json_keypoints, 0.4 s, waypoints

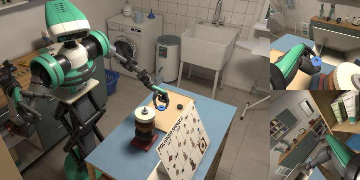R 342 -461 518, 81 49 -32, 51 -86 -3, 96, tips 15 -12 123, 21 106 124, 4 106 125, -13 107 122, -28 104 102. L 557 126 197, 38 -56 -73, -83 -56 0, 25, tips 16 -18 124, 15 -73 125, 6 -44 63, -10 -41 57, -22 -41 51. Base. Camera 1018 -836 1076, -45 68 -58, 84 55 -2
{"right": {"points": [244.9, -519.8, 556.2, 312.5, -410.7, 520.1, 371.7, -510.3, 516.3], "thumb": [15.0, -12.0, 123.1], "index": [21.1, 105.6, 124.2], "middle": [3.9, 106.3, 125.3], "ring": [-12.5, 106.7, 121.6], "little": [-28.1, 104.4, 102.2]}, "left": {"points": [511.5, 194.1, 284.7, 538.3, 113.8, 196.7, 576.0, 139.0, 196.8], "thumb": [16.0, -18.2, 124.0], "index": [15.4, -73.0, 125.2], "middle": [6.2, -44.2, 63.1], "ring": [-9.7, -41.1, 56.9], "little": [-21.6, -40.6, 51.4]}, "base": [0.0, 0.0, 0.000]}

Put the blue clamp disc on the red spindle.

{"right": {"points": [244.9, -519.5, 556.5, 312.6, -410.5, 520.4, 371.8, -510.2, 516.8]}, "left": {"points": [490.6, 140.0, 361.8, 529.8, 66.7, 273.9, 553.5, 85.4, 274.0], "thumb": [16.8, -34.8, 120.7], "index": [17.4, -55.1, 121.2], "middle": [6.2, -44.9, 62.6], "ring": [-10.7, -42.5, 55.6], "little": [-21.7, -41.8, 51.2]}, "base": [0.0, -0.4, -0.001]}
